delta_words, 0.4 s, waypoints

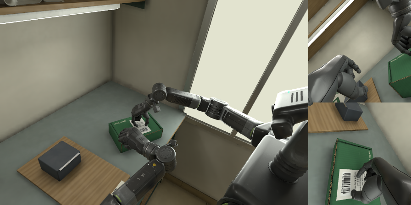R 21 686 739, 16 99 2, -99 16 -5, 23, tips 15 16 124, 19 63 123, 6 43 74, -10 40 66, -22 39 59. L -42 603 542, -59 73 35, 53 68 -51, 24, tips 15 -20 125, 15 -74 126, 7 -43 74, -10 -40 66, -22 -39 60. Base. Camera 1621, 8 58 81, 99 -14 0

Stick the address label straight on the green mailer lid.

R right 12 down 5 away 47 tipright 1 open 12t500500500i496525502m500500500r500501501l500500500 L left 1 down 1 tipaway 0 close 1t500500500i500500500m500500500r500500500l500500500 B500500500
